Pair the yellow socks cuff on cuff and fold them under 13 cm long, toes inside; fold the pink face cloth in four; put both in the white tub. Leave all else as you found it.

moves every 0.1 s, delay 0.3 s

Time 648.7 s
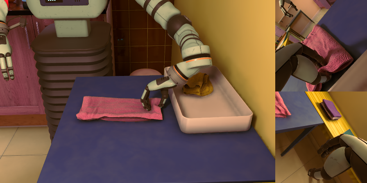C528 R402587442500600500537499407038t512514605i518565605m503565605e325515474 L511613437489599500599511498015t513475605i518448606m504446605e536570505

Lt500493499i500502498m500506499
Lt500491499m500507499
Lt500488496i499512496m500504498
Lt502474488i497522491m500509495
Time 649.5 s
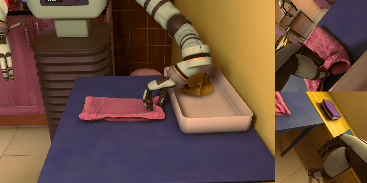C528 R402587442500600500537499407038t512514605i518565605m503565605e325515474 L511613437490599500599510498002t513469605i519455606m503453605e536570505

Lt505460474
Lt505459474i495530481
hold
L499499502500500499500
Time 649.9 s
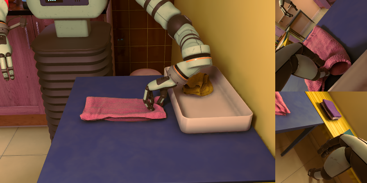C528 R402587442500600500537499407038t512514605i518565605m503565605e325515474 L511613437490599500599510499000t514468605i518457606m502457604e536570505

L491491502500500494500
L482483502500500488500m503510495
L475476503499500485500
L469473503499500483500
L462473503499500480500
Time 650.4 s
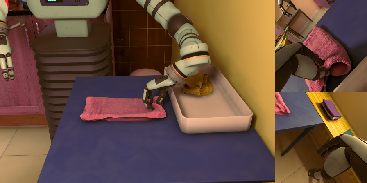C528 R402587442500600500537500407038t512514605i518565605m503565605e325515474 L509612437494600500600506498000t514468605i519456606m502458603e536569506

L456476503500500478500
L453482503500500477500
L451490503499500477500e469486462
Re502497499 L452502503499500477500e460493464
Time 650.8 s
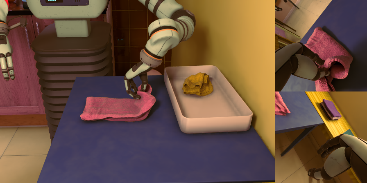C528 R402587442500600500537499407038t512514605i518565605m503565605e325514474 L497601437521598499598479499000t514468605i519457606m502459603e537564501

L456513503500500480500e456498469
L465517503500500487500e463504480
L475519503499500494500
L483519502
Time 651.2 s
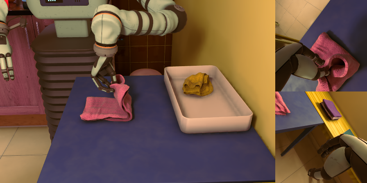C528 R402587441500600500537499407038t512514605i518565605m503565605e325514474 L477598438554584499584446499000t513468605i519457606m502459603e525557485

L488516502
L494509502
hold
hold
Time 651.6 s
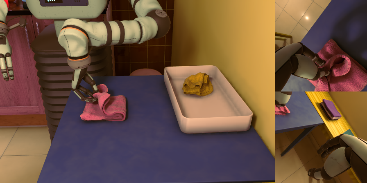C528 R402587442500600500537499407038t512514605i518565605m503565605e325514474 L465606438565576499576435499000t513467605i519457606m502460603e513560479

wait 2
L501499501
hold
L501499501
hold
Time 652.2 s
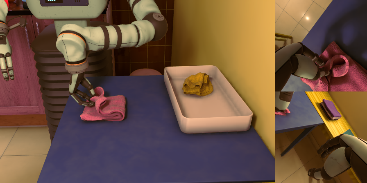C528 R402587442500600500537499407038t512514605i518565605m503565605e325514474 L464609438564577499577436499000t513467605i519457606m502459603e511562480

hold
Lt505461475i495529482
Lt503472485i497518490m502501498
Lt500498498i499494500m501488502
Lt499518500i500480500m501477502
Lt499523500i499479500
Lt500522500i499480498m501482501
Lt500510500i499492499m501492501
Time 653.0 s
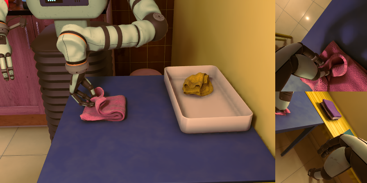C528 R402587442500600500537499407038t512514605i518565605m503565605e325514474 L464609438564577499577436499000t513466604i519455606m503456603e511562480

Lt500502500i500496500m501494501
Li500498500m500496500
Lm500496500
Li500497500
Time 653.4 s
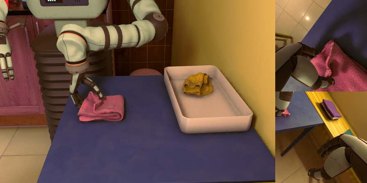C528 R402587442500600500537499407038t512514605i518565605m503565605e325514474 L464609438564577499577436499040t513488604i518435605m504435605e511562480

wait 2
Lm500497501
L499498501
L495489502
L490481503500499500500
L492479504498495502500i500501500m499500500
L498481506496490505500m500502500
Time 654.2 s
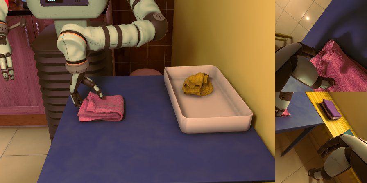C528 R402587442500600500537499407038t512514605i518565605m503565605e325514474 L464608438564577499577436499041t513487605i518434605m504434605e511562480

L502486506493484508500i500502500
L504492504490479510500e518508513
L506496504490478511500e519512516
L506496505490478511500e519511517
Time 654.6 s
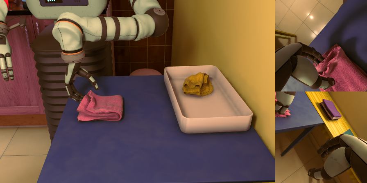C528 R402587441500600500537499407038t512514605i518565605m503565605e325514474 L461601440562579501579439507042t513487605i518433605m503432606e513557478

L506496505490477511500
L507497505490477511500
L508498505489478511500
L508498506489478511500
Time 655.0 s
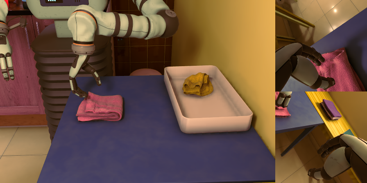C528 R402587442500600500537499407038t512514605i518565605m503565605e325514474 L462599442547588506579455541041t513487605i518434605m504434606e522561485

L509498507490478511500
L509499507490478510500e510516524
L509499507490477510500
L509499507489477511500
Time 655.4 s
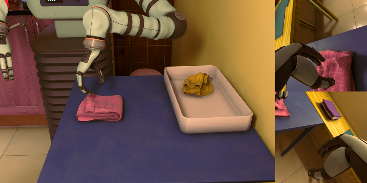C528 R402587442500600500537499407038t512514605i518565605m503565605e325514474 L465598444529596504565477573041t513487605i518434605m504434606e530566494

L509499507489478511500
L508499507490478510500
L507499507491480509500
L506499506492484508500
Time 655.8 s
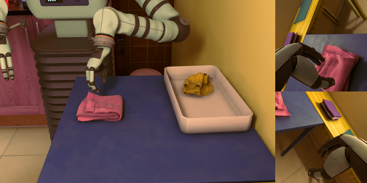C528 R402587442500600500537499407038t512514605i518565605m503565605e325514474 L469599446513599496537499593041t513487605i518434605m504434606e534572506

L504499504495489505500
L502500502497494502500
hold
hold
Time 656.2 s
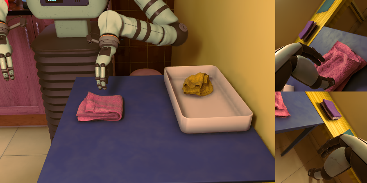C528 R402587442500600500537499407038t512514605i518565605m503565605e325514474 L472598448501599484507516598041t513487605i518434605m504434606e534580516

L500498501500500500500
hold
L499501502
L497510501
L496518501500499500500
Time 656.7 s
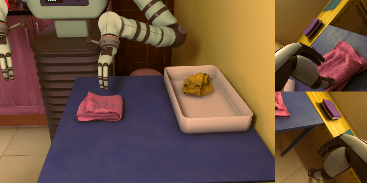C528 R402587442500600500537499407038t512514605i518565605m503565605e325514474 L472599448500598481501519598041t513487605i518434605m504434606e533581518

L496522501
L497523501500499500500
L499520501
L500515501
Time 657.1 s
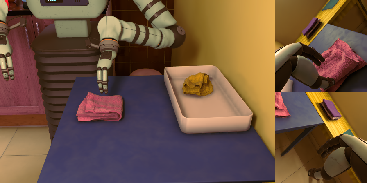C528 R402587442500600500537499407038t512514605i518565605m503565605e325514474 L471603448500598482501518598041t513487605i518434605m504434606e532583519

L500508501
L500503501m500501500
hold
hold
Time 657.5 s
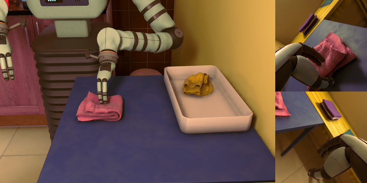C528 R402587442500600500537499407038t512514605i518565605m503565605e325514474 L471612448500598481500519598040t513487605i518434605m504434605e531585522

Lt500495500i500505500m500505500
L500501501
Lm500505500
Lt500496500i500505500m500505500
Lt500496500m500506500
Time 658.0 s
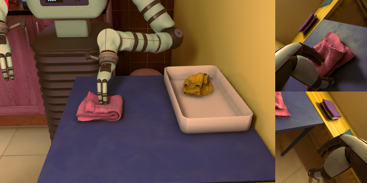C528 R402587442500600500537499407038t512514605i518565605m503565605e325514474 L470613448500598481500519598040t512487605i518434605m504434605e531585522

Lt500496500i500505500
Lt500496500i500505500m500506500
Lt500495500i500506500m500501500
Li500506500
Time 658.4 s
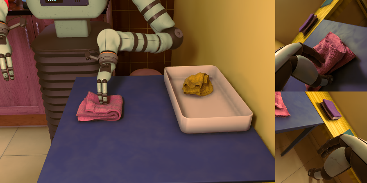C528 R402587442500600500537499407038t512514605i518565605m503565605e325514474 L470613448500598481500519598031t513481605i518438605m504437606e531585522

Lt500496500i500507500
Lt500496500i500502500
Lt500495500i500502499
Lt500495500
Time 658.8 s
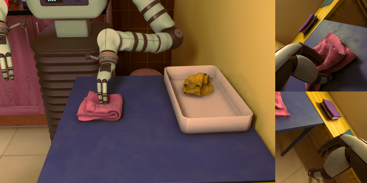C528 R402587442500600500537499407038t512514605i518565605m503565605e325514474 L470612448500598481500519598025t513477605i518440606m504439606e531585522

L500501501t500494500
Lt500493499
Lt500492499i500502500
Lt500493499
Lt501494500
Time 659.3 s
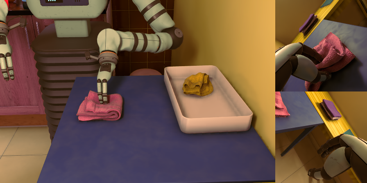C528 R402587442500600500537499407038t512514605i518565605m503565605e325514474 L470612448500598481500519598022t512473605i518439606m504438606e531585522

L500502501t501494500
Lt501492499
L500501501t501491498i500503499
Lt503481492i500513497m500507498
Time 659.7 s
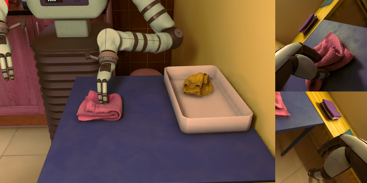C528 R402587442500600500537499407038t512514605i518565605m503565605e325514474 L470612448500598481500519598017t512469605i518439606m504438606e531585522

Lt505468482i499523492m500512496
L500502501t507462473i499529488m500516494
Lt507465475
Lt507467476
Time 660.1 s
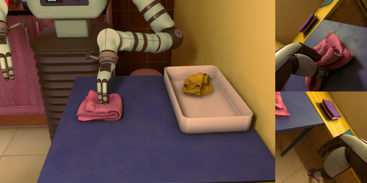C528 R402587442500600500537499407038t512514605i518565605m503565605e325514474 L470612448500598481500519598012t511464605i518439606m504438606e531585522

Li499528489
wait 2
L500490498500500500500
L499477494498500500500
L499468492497500499500
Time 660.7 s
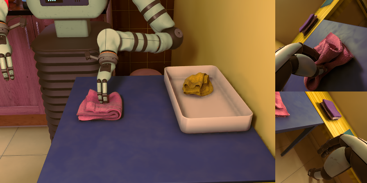C528 R402587442500600500537499407038t512514605i518565605m503565605e325514474 L470612448500598481500519598006t513459603i518441605m504440604e531585522

L501463491496501499500
L506462492495501499500e505489486
L512461493495500499500e510485488
L523460495494500499500e518480496
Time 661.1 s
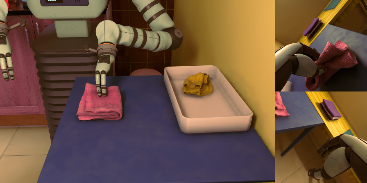C528 R402587442500600500537500407038t512514605i518565605m503565605e325514474 L470602445501597477500523597005t513459603i519442605m503440605e530585519

L533460496494500499500
L538462497494500499500
L540465497494501499500
L543471494493501498500
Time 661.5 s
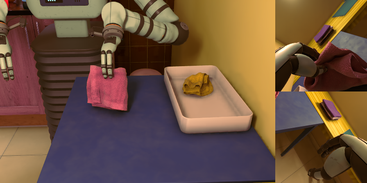C528 R402587442500600500537499407038t512514605i518565605m503565605e325514474 L478585442502595469501531595005t513459603i519441605m503440605e535578515

L546479490493500498500t506468477
L548489486493500499500
L550496484494500499500
L550498484494500498500
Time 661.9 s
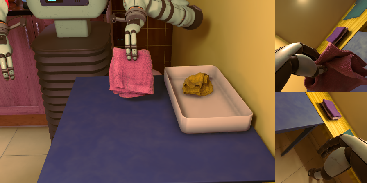C528 R402587442500600500537499407038t512514605i518565605m503565605e325514474 L497572439504592461503539592005t513458603i519441605m503440605e548565523

L550499484493500498500
L550499483493500499500
L549499483493500499500
L547501484493500499500
